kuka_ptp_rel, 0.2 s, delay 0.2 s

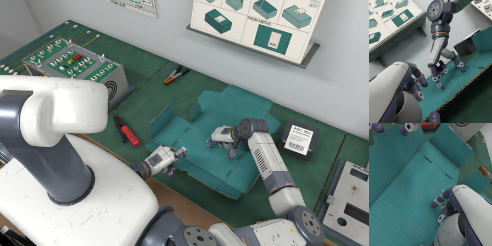R joints 49 28 -60 85 80 -66 -47, 529 -46 16, 1 0 -100, 4 100 0, 51, tips 14 2 124, 14 92 125, 6 44 73, -10 41 64, -21 39 59. L joints 5 40 -66 130 -52 -53 76, 391 38 54, 62 -24 -75, -70 27 -66, 29, tips 16 -17 107, 16 -78 107, 6 -43 75, -10 -40 66, -22 -39 60. Torso joints 697. Base. Camera -25 -306 913, 51 39 -77, 55 -83 -5

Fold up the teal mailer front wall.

R: PTP_REL {A1 -0.02, A2 0.10, A3 -0.01, A4 0.28, A5 -0.08, A6 0.02, A7 0.18}
R: GRIP(49.2)
L: PTP_REL {A1 6.78, A2 -2.25, A3 1.83, A4 -0.30, A5 15.54, A6 -6.76, A7 -6.69}
L: GRIP(26.8)
